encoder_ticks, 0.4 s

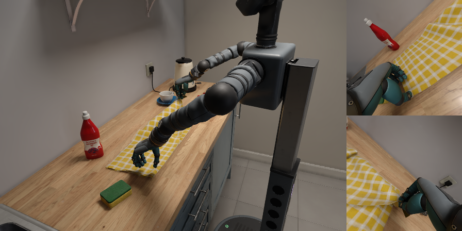R joints 85 44 -101 106 41 -49 65, 518 -89 113, 13 5 -99, 94 31 14, 0, tips 15 36 125, 21 50 126, 4 51 125, -12 47 122, -28 49 109. L joints 53 104 -91 117 44 -24 53, 329 417 52, -1 0 -100, -99 -13 1, 36, tips 15 -21 124, 21 -72 126, 4 -72 126, -12 -73 122, -27 -75 110. Torso joints 845. Camera -202 962 639, 53 -72 -45, -82 -58 -4
3013,2551,897,3256,2513,1486,2788,0,15,36,125,21,50,126,4,51,125,-12,47,122,-28,49,109,2656,3235,1015,3378,2554,1775,2645,36,15,-21,124,21,-72,126,4,-72,126,-12,-73,122,-27,-75,110,845

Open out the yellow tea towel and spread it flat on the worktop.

3013,2550,897,3254,2514,1487,2787,0,17,58,117,20,40,122,4,47,123,-12,47,122,-28,49,109,2650,3249,1037,3389,2587,1767,2618,36,15,-21,124,21,-72,126,4,-72,126,-12,-73,122,-27,-75,110,845
